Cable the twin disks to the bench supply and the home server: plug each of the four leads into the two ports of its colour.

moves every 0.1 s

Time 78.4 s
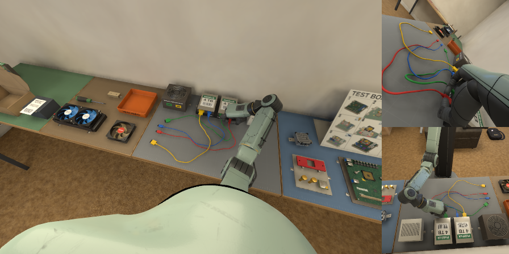C554 R556679388497597523406489532002t523540628i524569630m508554575r487552567e542642300 E523554

Rt502506497
Ri501494497m500500501
R500500502499498500500
R501499505499496500500
R502498506499497500500
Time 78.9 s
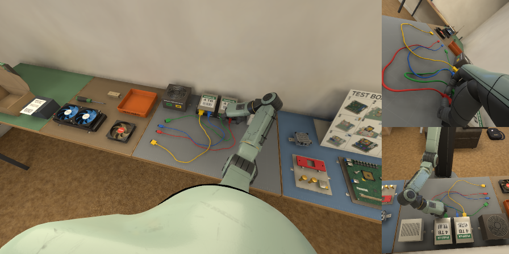C554 R556678389496597522405489528003t523540628i524569630m508554576r487552567e543640302 E523554

R501499505
R501500503
R501500502
hold
R500500502
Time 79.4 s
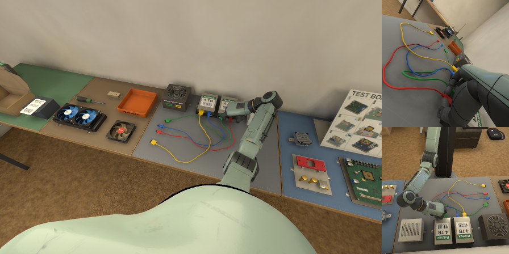C554 R557678391496598522405489528003t523540628i524569630m508554576r487552567e544638304 E523554

R500500502500499500500
R501500503500498499500
Rt500507497
Rt500508497i502493496
Rt500510496i502491495
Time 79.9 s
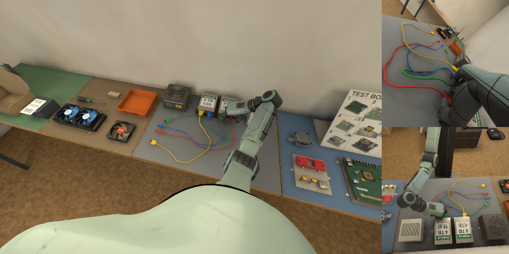C554 R557678392496598522404490526003t524540628i525569630m508554576r487552567e544637305 E523554

Rt500511495i502490494
Rt500513494i502488493
Rt500515493i502487493
Ri502486492
R500500502t502523487i504479486r500500501
R500500502500499499500t502526485i505477484
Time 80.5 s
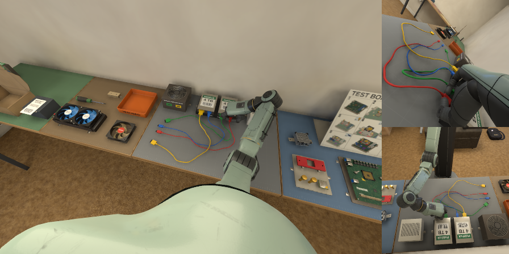C554 R557678392496598522404490526002t524540628i524569630m508554576r487552567e544637305 E523554

R500500503500498499500t502527484i505476484
R500500503499498499500
R500500503499498499500i505475483r500500499
R500500503500498499500
R500500504500498498500
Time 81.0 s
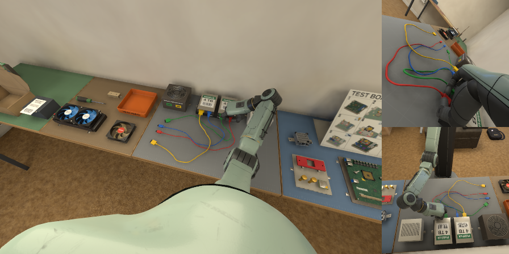C554 R557678392497598521403492523002t525540629i525569630m508554576r487552567e544636306 E523554

R501500505500498498500
R501500505500498499500
R501500506500498499500
hold
R501500506500499499500
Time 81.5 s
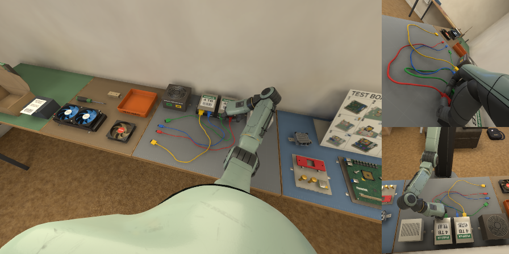C554 R557678392498598520402494520002t526540629i525569630m508554576r487552567e544635308 E523554

hold
hold
R500500503501505503500t500526484i505477484
R500501501502509505500t499523487i504479487
R500501498501506504500t499521488i504481488
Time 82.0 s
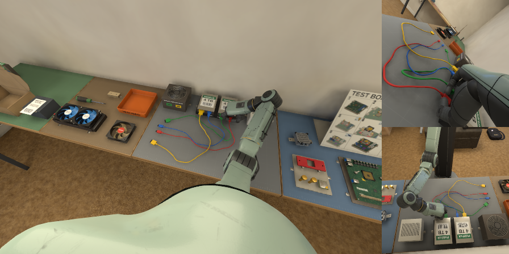C554 R557678391496598522404490527002t524540629i525569631m508554576r487552567e544637305 E523554

R499500496t499520489i504482489
R498500495t500518491i503483490
R498500494t501513493i503487492m500500499r499500499
R499500494t501509496i501491495m500501498r499501499
R499500495t501507497i499492495m500500499
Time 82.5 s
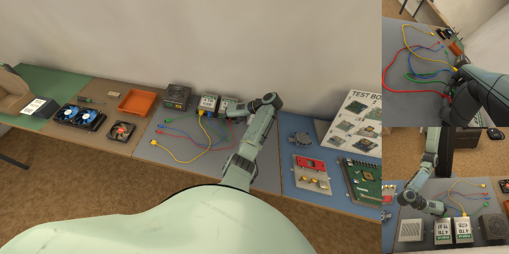C554 R556678389495597522405489528002t521541629i525569631m508555574r486553566e543640302 E523554

hold
R500500499r500499501
hold
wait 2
R500500502500505500500
R500501505500509500500
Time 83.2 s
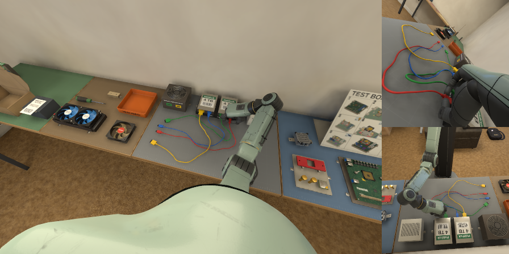C554 R556678388496598522405489531002t521540629i524569631m508554575r486552567e542641301 E523554

R501501505
R501500505
hold
R501500502
R501501502t502507497m500500501
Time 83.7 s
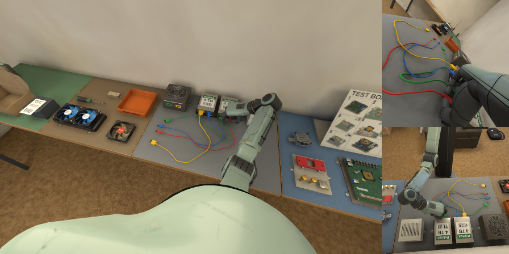C554 R556679391497597522407489535002t521540629i524569631m508554575r486552567e542641301 E523554

R501501502
R500500503500499499500t502508496
R501500503t502510496i502490495
Rt501512495i502489494
Rt501513494i502487493
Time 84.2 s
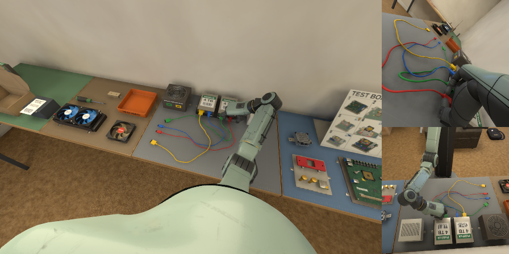C554 R557679391497598522407490534002t522540629i524569631m508554576r486552567e543640303 E523554

Rt502515493i503486492
Rt502516492i503485490
hold
R499501501i500485491
R499500501t502513494i495489493
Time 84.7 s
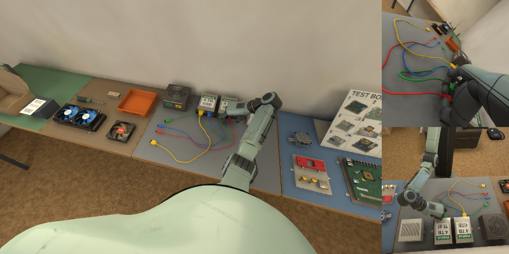C554 R557679392497598522407490534001t521541629i532567630m508554576r486552567e543640302 E523554

R500500500500499499500t503512495i494490494
R500500501500498499500t504515493i498487492
R500501503499498499500t504518491i503483490
R500501502499499499500t504521489i503481488
R499500501500499498500t503523487i501479486
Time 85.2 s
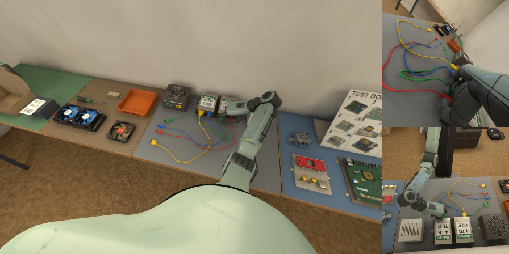C554 R557678392498598521406491532002t522540629i526569631m508554576r486552567e543639304 E523554

R500501503500498498500t505526485i504477484
R501501503499498499500t505528483i506475482
R501501503499498499500
R501501504500498498500
R501501504500499498500
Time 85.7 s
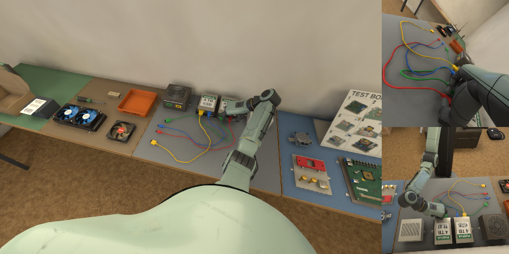C554 R557678392499598521404494528002t523540629i524569631m508554576r486552567e543638305 E523554

hold
hold
R502502504500496498500
R502502504500493497500
hold
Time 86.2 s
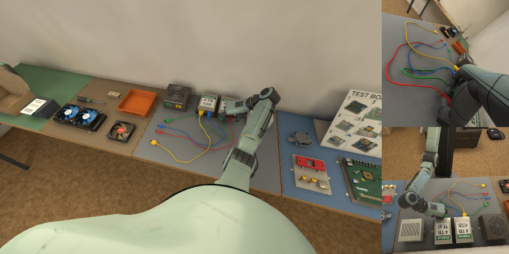C554 R557678393501598521402496522002t525540629i524569631m508554576r486552567e543636307 E523554

R502502503499499499500
hold
hold
hold
hold
R501502503501505502500
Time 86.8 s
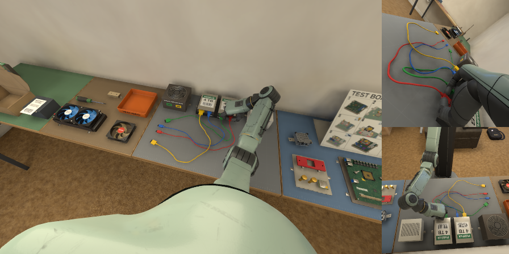C554 R557678393501598520402497520002t525540629i524569631m508554576r486552567e544635308 E523554

R501502504501508503500
R501502504501506502500
hold
hold
R502502504501496497500
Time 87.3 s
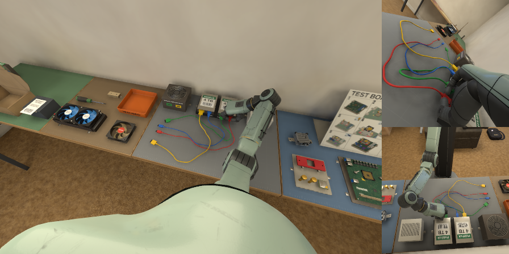C554 R557678393499598521404493527002t524540629i524569631m508554576r486552567e543637306 E523554

R502503504502492495500
R502503504502495496500
hold
Rt501527483
hold
R502503504499500500500
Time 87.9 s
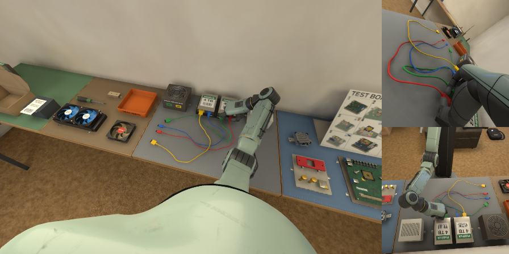C554 R557678393502597524402497520002t525540629i524569631m508554576r486552567e543637307 E523554

R501503505497503502500
R501502506496506504500
R501501505497505503500
hold
hold
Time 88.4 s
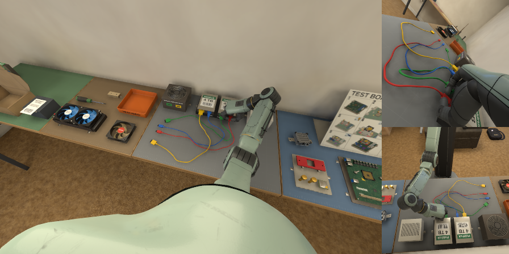C554 R557678393498598519404493526002t525540629i524569631m508554576r486552567e544635308 E523554

Rt500527483
R502502504
R502502504501495498500
R502502505502491495500
R502502505502493496500
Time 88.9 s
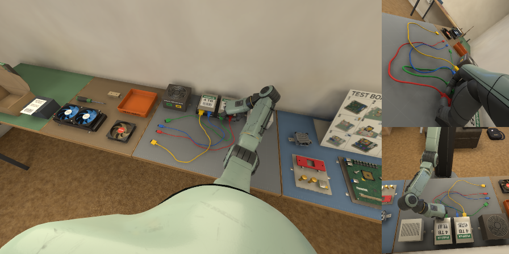C554 R557678394500598521402497518002t525540629i524569631m508554576r486552567e544634309 E523554

hold
hold
R501502505501505505500
R501502506502509510500
R501502506502507508500
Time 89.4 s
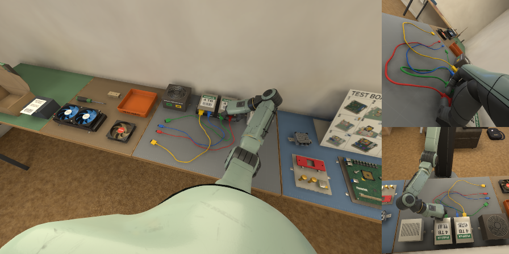C554 R557678394494597523404488524002t524541629i524569631m508554576r486552567e545635308 E523554

hold
hold
R501501507499495498500t502527483i506475482
R501501507499491496500
R501502507500494497500
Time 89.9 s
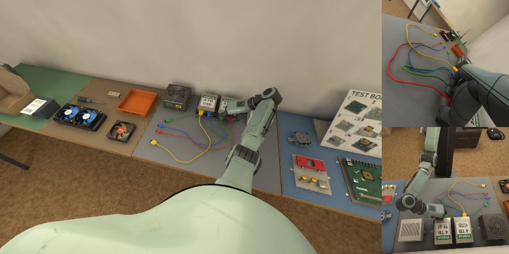C554 R557678394495597522402491518002t525541629i524569631m508554576r486552567e546633309 E523554

R501502507500498499500
hold
hold
R501502507501505503500
R501502507501509505500
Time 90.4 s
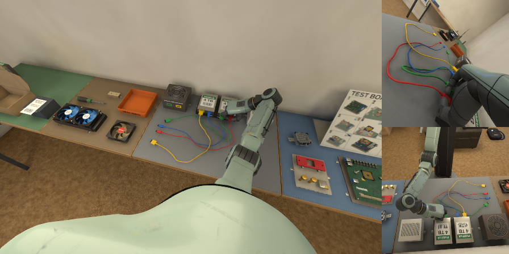C554 R557678394494597523403489522002t525541629i524569631m508554576r486552567e546633309 E523554

hold
R501501507500502501500
hold
hold
R501502507500496498500
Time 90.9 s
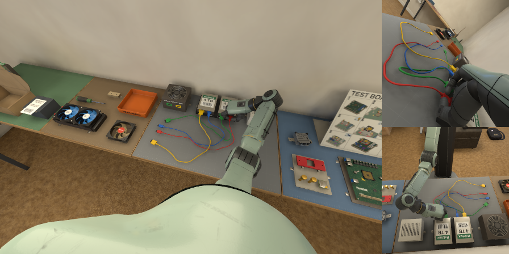C554 R557678394494597523404488524002t525541629i524569631m508554576r486552567e545635307 E523554

R501502507500492497500
R502502506500494498500
hold
hold
R501502506500505502500
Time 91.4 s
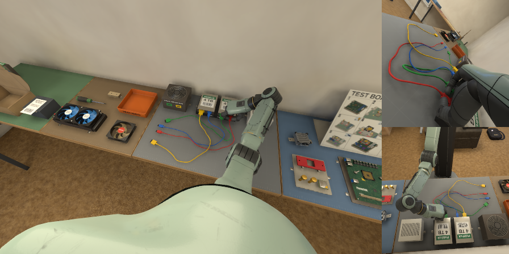C554 R558678394495597523402491518002t526541629i524569631m508554576r486552567e546633309 E523554

R501502507501509504500
R501501507501506504500
hold
hold
R501502505500500500500t501526484i505476483
R501502503t501523487i505478486
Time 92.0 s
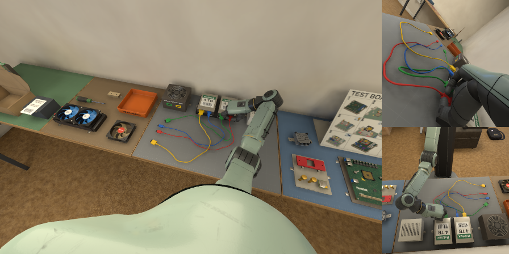C554 R557678394493597524404487525002t525541629i525569631m508554576r486552567e546635307 E523554

R500502501500501501500t500521488i504480487
R500502499500503502500t500520489i504481488
R500502499500503503500t500519490i504482489
Rt501518490i504483489
R500502500500501501500
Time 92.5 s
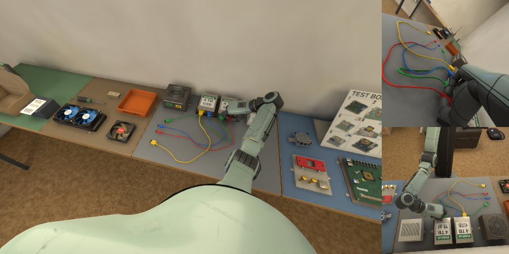C554 R557678394492597524405485528002t524541629i524569631m508554576r486552567e545636305 E523554

Rt501517491i503483490
Ri503484490
R499502500
hold
R498502498t501517492
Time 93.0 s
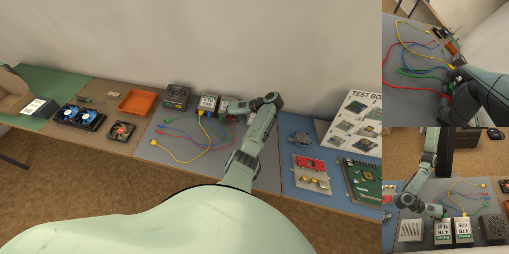C554 R557678394492597525406485529002t524540629i533568631m508554576r486552567e545637304 E523554

hold
R498501498
hold
Rt504517491
hold
Rt505520489i495483488
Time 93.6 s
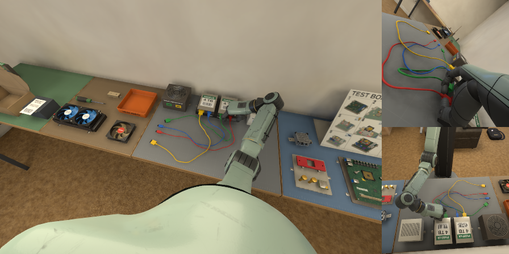C554 R557679393492597525406485529001t523540629i534567631m508554576r486552567e545637304 E523554

R499501500500498500500t506524486i496479485
R499501502500497499500t506525486
R500501505500497498500i503479486
R500501506499497498500t507525485
R501501506499497499500
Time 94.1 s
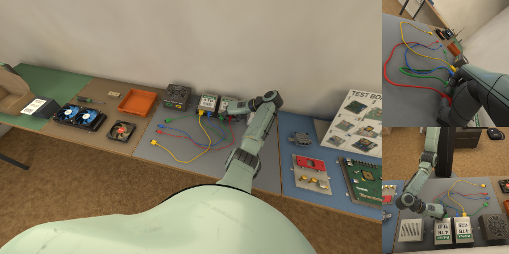C554 R557678394493597523404487525002t524540629i525569631m508554576r486552567e545635307 E523554

hold
R500501503501501500500
R500502500501502501500
R500502499500503502500
R500502499
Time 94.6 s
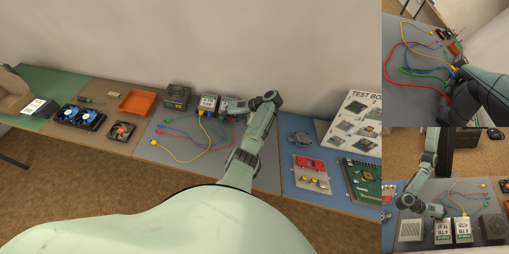C554 R557678394493597524404487526002t525540629i524569631m508554576r486552567e545636306 E523554

R500502499500501501500
R500502499500501501500
hold
hold
R500502500t502513494i502488494
Rt500499500i500499500
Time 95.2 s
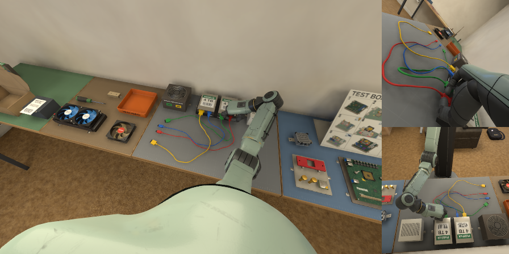C554 R557678394493597524405486527002t525540629i524569631m508554576r486552567e545636305 E523554

Ri500501500
R501502501
R501501501t500499500i500501500
R500498499i500501500
R497491495500501500500t500494500i499505499m500500501r500500501
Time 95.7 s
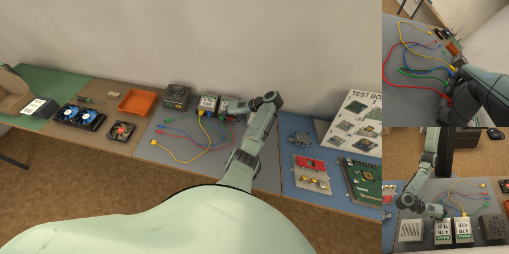C554 R557678393493597524405486527006t525538629i524571631m508554576r486552567e545636305 E523554

R493483492499502500500t499493500i499510499m500499506r500498506
R484481488498507500500t498495500i499507499m500499507
R475483485496511501500t498499500m500500507r501499506
R468486484495514501500t498502500m500500507r501499506
R460489488494518502500i500499500m500499506r500499506
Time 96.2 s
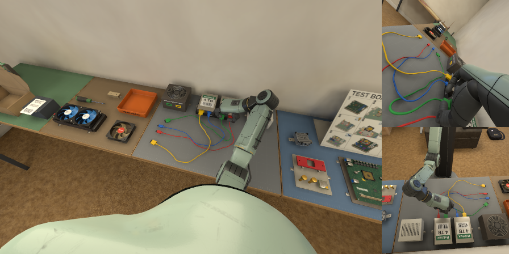C554 R545669386496598519412488546014t522533629i523579630m508553586r487549577e537646298 E523554

R452492491493521503500m500499504r500499504
R446497495492523503500
R443501499492524504500m500500501
R442502501493525506500
R443502501493526506500
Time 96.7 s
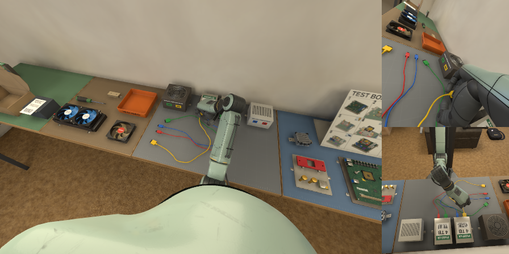C554 R514668384494600507443491581012t522534629i523578630m508552589r487548579e519656289 E523554

R443503501494526506500
R443503501495525507500
R443502500495525508500
R443502500496526508500
R444505500497525508500
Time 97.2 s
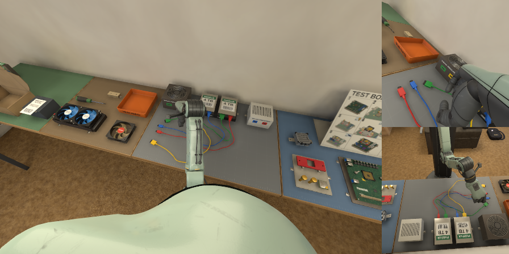C554 R482669385483599503489496599012t522534629i523578630m508552589r487548579e504661282 E523554

R446508500498525508500
R454518499499523508500
R464530498500520507500
R476530497500514506500
R485522498500509504500
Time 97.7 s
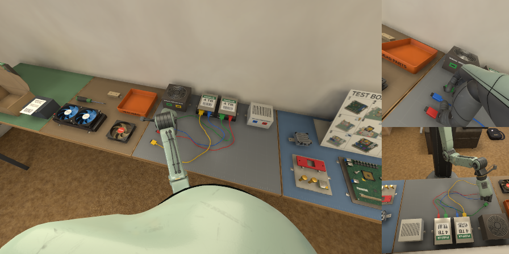C554 R462681385473596509525498597012t522534629i523578630m508552589r487548579e495663275 E523554

R493511499500505502500
R497504499
hold
R501500500
hold
hold
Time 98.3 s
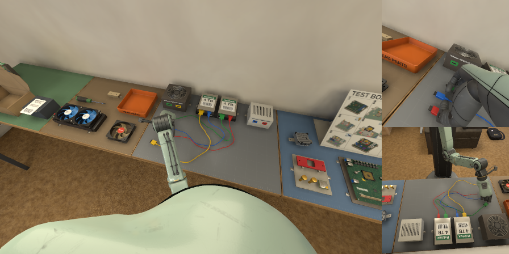C554 R460683385472596509528499596012t522534629i523578630m508552589r487548579e495663273 E523554

R499500489501500500500
R497500479
R497500476501500500500
R497499479501500500500
R499500488
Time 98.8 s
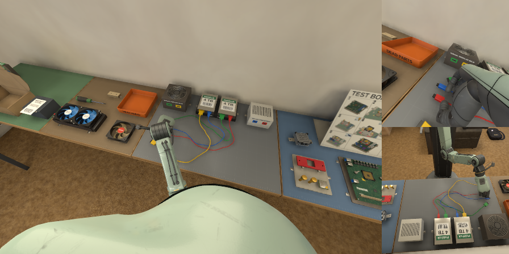C554 R459683376472595511528497596012t522534629i523578630m508552589r487548579e496666265 E523554

hold
hold
hold
R501501509
R502502519499501500500
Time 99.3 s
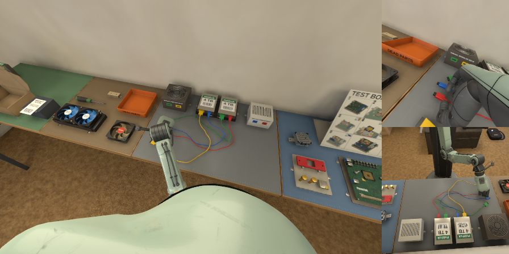C554 R459683376472595511528497596012t522534629i523578630m508552589r487548579e496666265 E523554

R503503526499502500500
R504503528
R503506520500501500500
R502510511
R503508510
